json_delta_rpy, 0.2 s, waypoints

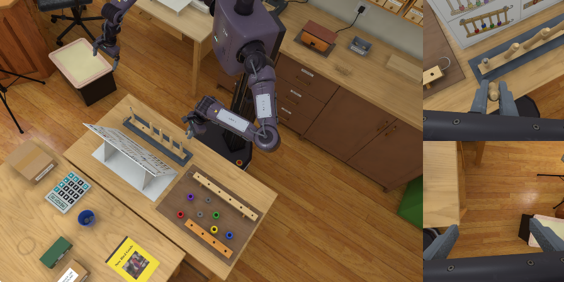R 633 -282 1112, 34 -3 -94, 57 -79 24, 110. L 365 230 1040, 37 0 -93, 1 -100 0, 15. Base. Camera 641 887 2326, -25 -40 -88, -92 38 9

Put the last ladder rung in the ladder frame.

{"right": {"position": {"x": 0.5, "y": -0.4, "z": -0.3}, "rotation": {"roll": 0.1, "pitch": 0.0, "yaw": 0.0}}, "left": {"position": {"x": 23.3, "y": -48.9, "z": -0.7}, "rotation": {"roll": 0.0, "pitch": 0.0, "yaw": -6.3}, "grip": 0.00}, "base": {"forward": -0.1, "left": 0.0, "turn_left": 0.0}}
